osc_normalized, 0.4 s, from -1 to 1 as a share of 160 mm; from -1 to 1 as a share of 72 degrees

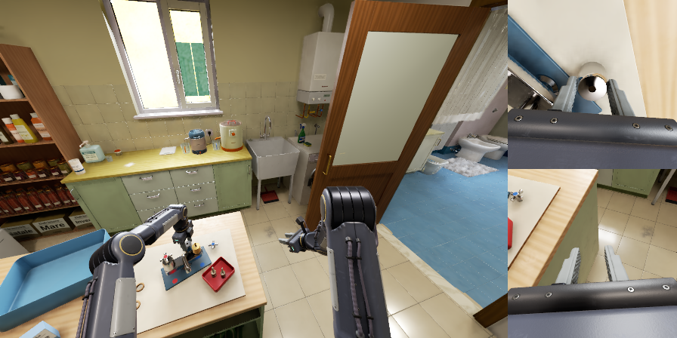R 561 -225 140, 64 43 -64, 56 -83 0, 34. L 658 251 51, 0 -1 -100, 96 -27 0, 43. Base. Camera 64 -12 822, 85 -12 -51, -13 -99 0

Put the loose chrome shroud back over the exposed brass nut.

[0.000, 0.000, 0.000, 0.000, 0.000, 0.000, 0.38, -0.007, -0.011, 0.288, -0.001, 0.002, 0.000, 0.39, 0.000, 0.000, 0.000]
